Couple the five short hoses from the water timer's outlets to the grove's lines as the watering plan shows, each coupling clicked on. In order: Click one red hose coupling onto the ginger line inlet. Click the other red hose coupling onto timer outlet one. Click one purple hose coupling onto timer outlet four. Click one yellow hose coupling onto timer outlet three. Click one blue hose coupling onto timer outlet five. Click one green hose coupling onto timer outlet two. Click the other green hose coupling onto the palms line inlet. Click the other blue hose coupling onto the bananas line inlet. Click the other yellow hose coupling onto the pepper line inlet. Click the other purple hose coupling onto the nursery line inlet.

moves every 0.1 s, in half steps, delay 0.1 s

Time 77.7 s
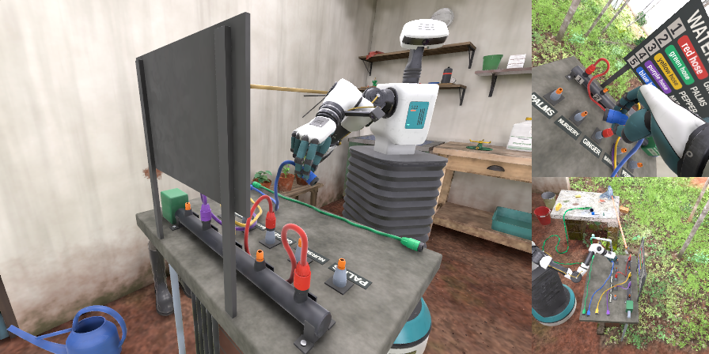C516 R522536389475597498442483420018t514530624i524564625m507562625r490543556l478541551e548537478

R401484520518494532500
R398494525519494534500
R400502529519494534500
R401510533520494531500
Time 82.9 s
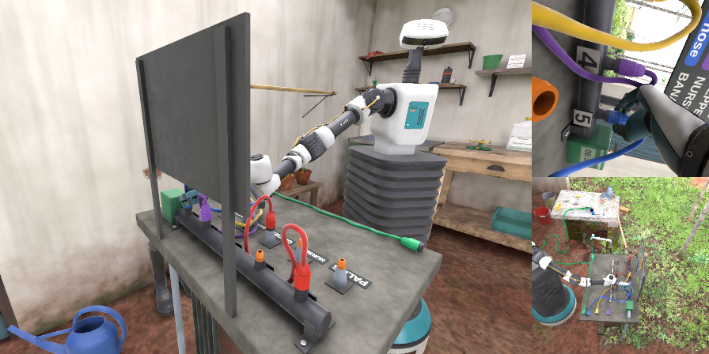C516 R446564410413543523468486406018t512530624i523564626m505563626r490543556l478541551e544537484

Rt507534485i498479493m500481491
R504492505500502500500t505528489i499482494m500484493
R504494505t505525491i498485495m500486494r500500501
R506500504t503512496i498494497m500495497r500498503l500500503
Rt502498499i499503499m501505499r500498505l501498507
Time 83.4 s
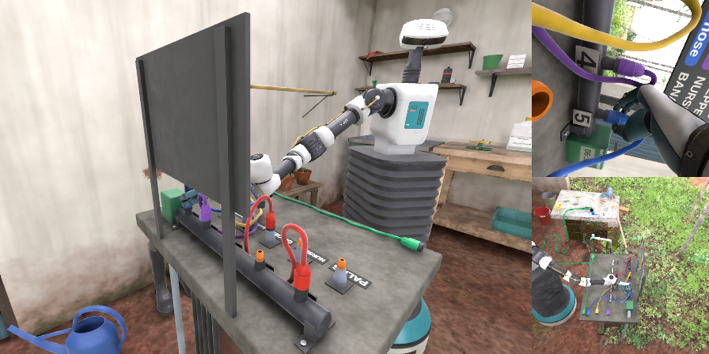C516 R445564410413543524467486406018t513530624i525564626m506563626r490543556l478541551e544536484

R506500504t502493500i500507499m501508499r500498508l500499505
R505500502t503492501i500506500m501508500
Ri500505500m500506500r500500504l500500502
Rt500498500i500503500m500502500r500500502
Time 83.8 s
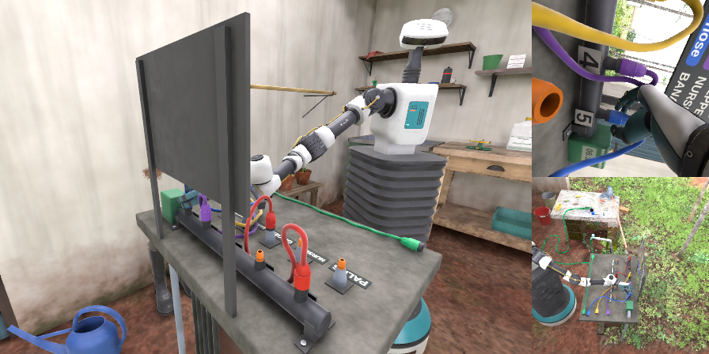C516 R446565411413543524467487406031t515524624i524570625m507570625r490540564l478540557e545537484

Rm500499500
hold
Rl501499501
Ri500499500
R506492504
Ri500499500
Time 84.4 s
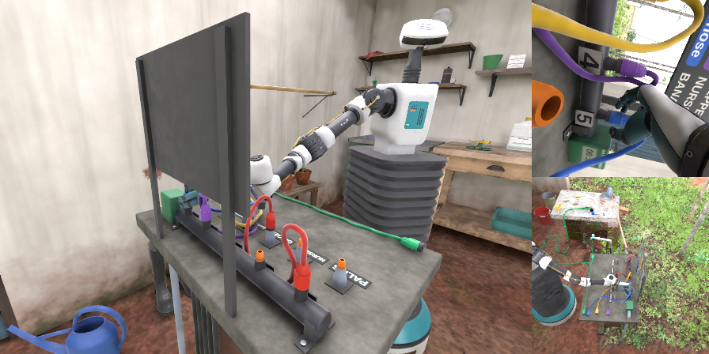C516 R446565410413543524467486406035t515522624i524573625m507571625r490540566l479539559e545537484

R506492504i500499500
hold
hold
R521488499t500496500i500504500m500504500
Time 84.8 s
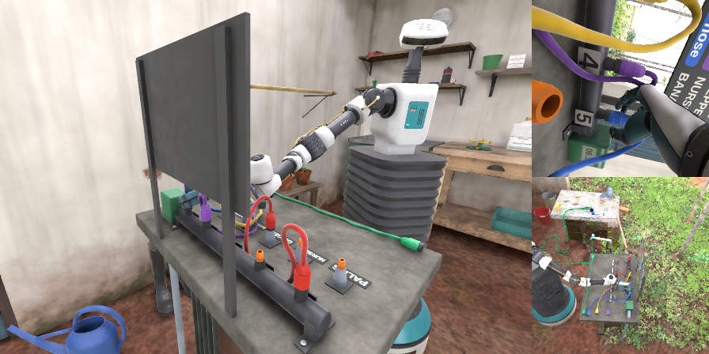C516 R446565411413543524467487406034t515522624i524572625m507571625r490540566l479539559e544537485

R541478491t500494500i500506500m500506500
R567462486497500499500i500507500
R587446482496500495500
R597436485493502488500i500503500
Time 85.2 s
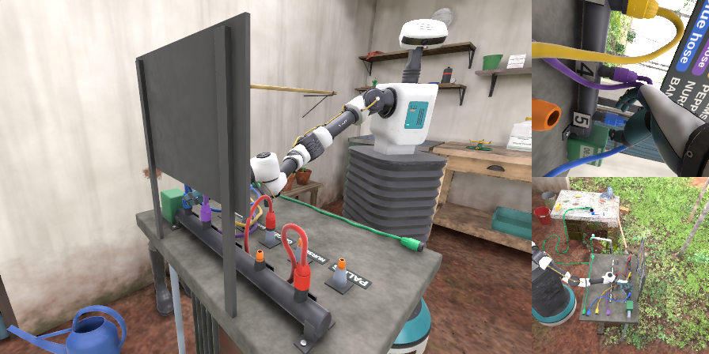C516 R453561409413543524467486407044t515517624i524577625m507577625r490540566l479539559e543537489

R598432489489504481500
R595432492486504475500
R594432495485504471500
R594434495485506471500i500499500
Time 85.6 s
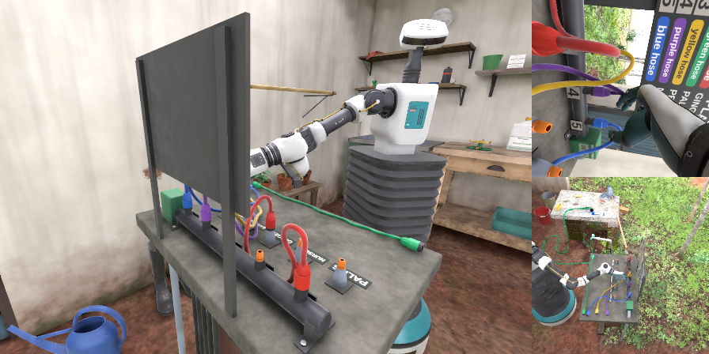C516 R473549406419555521464483408047t515516624i523579625m507577625r490540566l479539559e536531497

R597438496483506472500i500498500
R600446495482506470500
R605458495482506468500e484438502
R605476495481506466500
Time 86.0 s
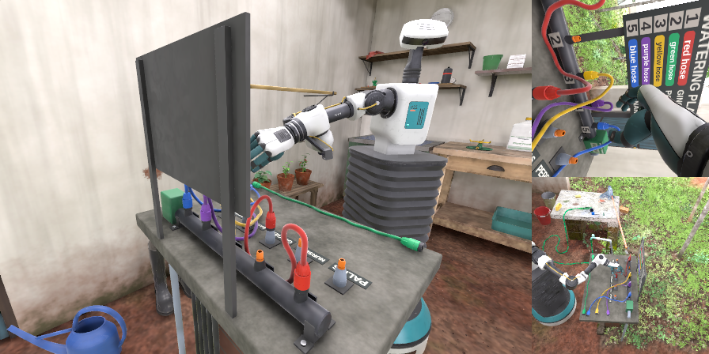C516 R493538404432572516458480411046t515516624i523578625m507577625r490540566l479539559e530517498

R605488495480506465500
R602506494480506465500
R600518495481506466500
R602526494481506466500
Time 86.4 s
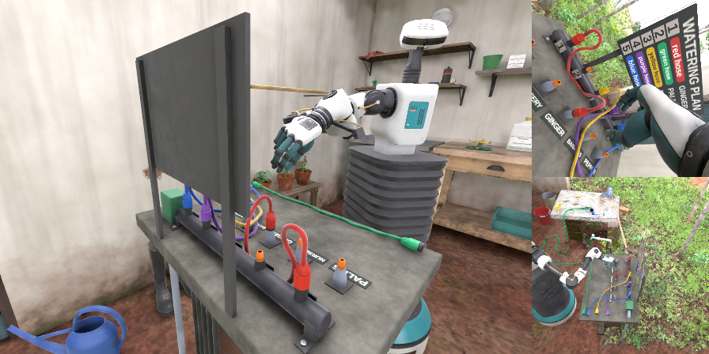C516 R514537403452587507450479416046t515516624i523578625m507577625r490540566l479539559e531519497

R602526494482506468500
R600528495482506468500
R602530494479506467500
R602532494479506467500
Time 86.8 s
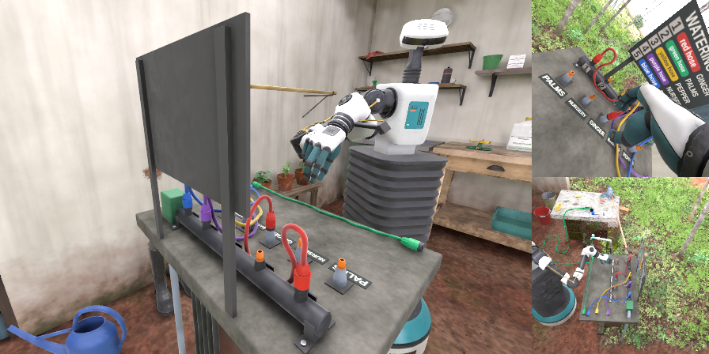C516 R536544402474596496442481421046t515516624i523578625m507577625r490540566l479539559e541537492

R600534495482504468500
R600536495482504468500
R602540494482504470500
R599544495483504472500
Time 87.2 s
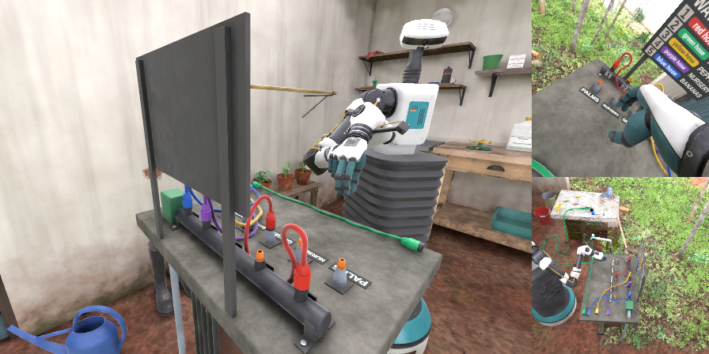C516 R557551400496598483435485426046t515516624i523578625m507577625r490540566l479539559e555553490

R597548496485504476500
R594554495487504477500
R594560495488504479500
R590560496489504481500
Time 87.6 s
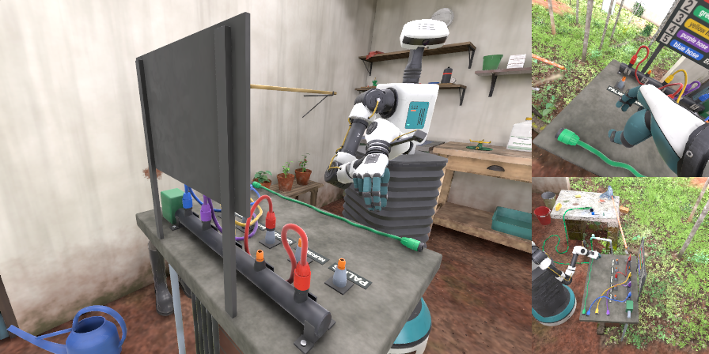C516 R578562398513595472430489429046t515516624i523578625m507577625r490540566l479539559e580568492

R584558496489502483500
R555536499493502488500
hold
hold
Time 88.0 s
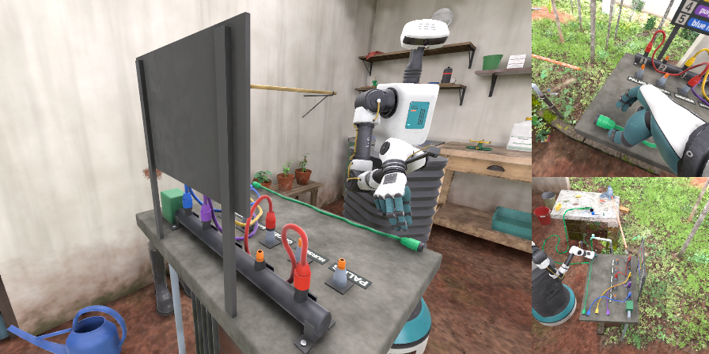C516 R594573397524591466428493431046t515516624i523578625m507577625r490540566l479539559e601575498

R498498501
hold
R504508499495498498500t500504500i500498500m500498500
R504528492490498491500t501516497i500493499m500493498r500501498l500500498
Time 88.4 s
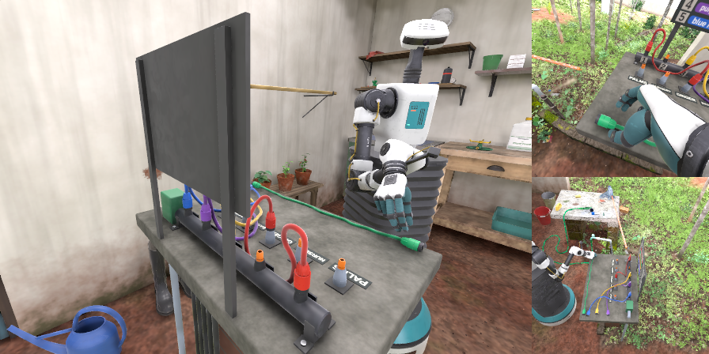C516 R594573397524591465427493432046t515516624i523578625m507577625r490540566l479539559e601575499

R505540490489498489500t500504500i500498500m500498500r500501500l500501500
R507536489491498493500t501514497i499493499m499492498r500500498l500500499
R510530488t499494501i500501501m500501501r500500501l500500501
R512528487
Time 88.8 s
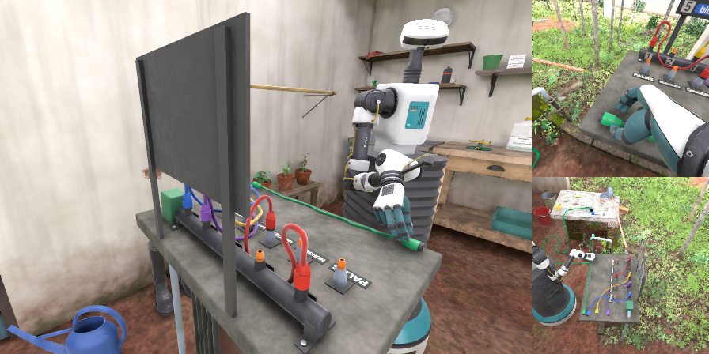C516 R595580395530587460428493431031t516527623i523573625m506572624r490541565l479539559e598576504

R511520489t499497501i501501500m500501501r500500501
Rt501508499i500496499m500496499r500500499l500500499
R503500501t500504500i500495500m500496500r500499500l500500501
R503500503t500502501m500496501r500500501l500500501
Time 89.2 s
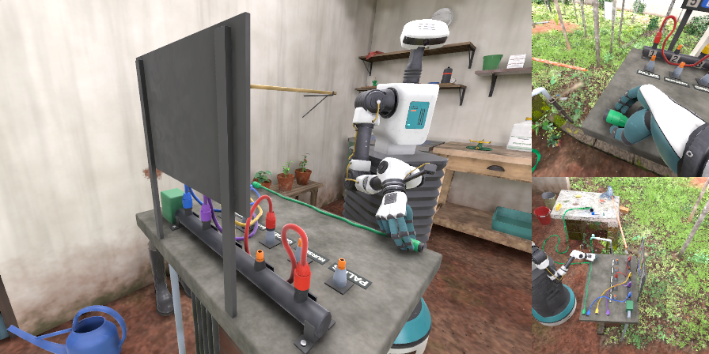C516 R597584393530586459428493431031t515526624i524572625m506572625r490540566l479539559e601576504

Rt500501501i500497501m500497501r500500501
R503500503t500503500i500495500m500495500
Rt500504500i500494500m500494500
Rt500499500i500499500m500494500
